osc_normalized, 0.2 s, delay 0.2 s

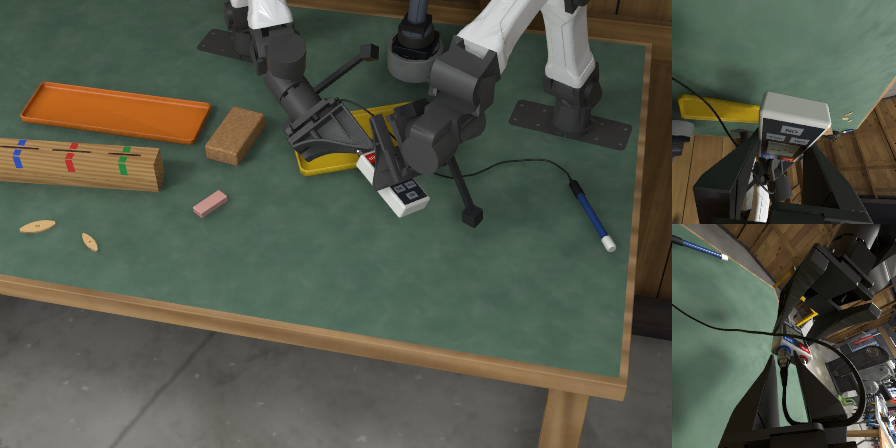R 359 55 130, 53 80 -28, 53 -6 85, 25. L 406 111 116, -15 -71 -69, 86 -43 26, 55. Camera 1505 527 1250, -63 -29 -72, -39 92 -4

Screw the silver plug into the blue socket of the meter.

[-0.006, 0.001, -0.008, -0.031, -0.049, 0.016, 0.10, 0.000, 0.000, 0.000, 0.000, 0.000, 0.000, -0.18]
